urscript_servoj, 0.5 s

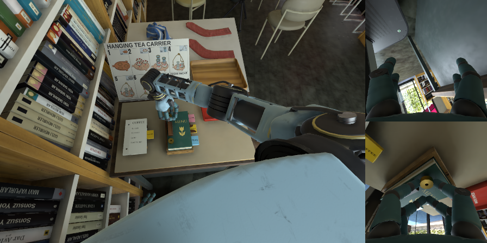R joints 50 10 -60 47 47 -97 89, 490 -166 879, -28 -19 -94, 54 -84 1, 19, tips 19 -17 131, 19 19 131, -19 6 127, -19 -6 126. L joints -21 -1 4 52 -103 49 -86, 184 86 649, 24 -71 -66, 88 -12 46, 112, tips 19 66 131, 19 -66 131, -19 -66 131, -19 66 131. Torso joints 846. Base. Head -27 60. Camera 112 -30 1529, 44 -23 -87, -46 -89 0
servoj([0.8781, 0.1761, -1.0473, 0.8282, 0.8213, -1.7004, 1.5559]) # right
rq_move(211) # right
set_thumb([0.019, -0.017, 0.131]) # right
set_index([0.019, 0.019, 0.131]) # right
set_middle([-0.019, 0.006, 0.127]) # right
set_ring([-0.019, -0.006, 0.126]) # right
servoj([-0.3724, -0.0211, 0.0674, 0.9141, -1.8000, 0.8476, -1.4971]) # left
rq_move(0) # left
set_thumb([0.019, 0.066, 0.131]) # left
set_index([0.019, -0.066, 0.131]) # left
set_middle([-0.019, -0.066, 0.131]) # left
set_ring([-0.019, 0.066, 0.131]) # left
set_torso([0.846])
set_base([0.000, 0.000, 0.0000])
set_head([-0.4747, 1.0508])

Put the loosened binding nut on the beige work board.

servoj([0.8978, 0.3834, -1.3680, 1.2661, 0.6972, -1.5272, 0.6314]) # right
rq_move(244) # right
set_thumb([0.019, -0.004, 0.126]) # right
set_index([0.019, -0.002, 0.123]) # right
set_middle([-0.019, -0.001, 0.123]) # right
set_ring([-0.019, 0.000, 0.123]) # right
servoj([-0.3659, -0.0214, 0.0691, 0.9022, -1.7969, 0.8472, -1.5044]) # left
set_torso([0.848])
set_base([0.000, 0.000, 0.0002])
set_head([-0.4743, 1.0486])
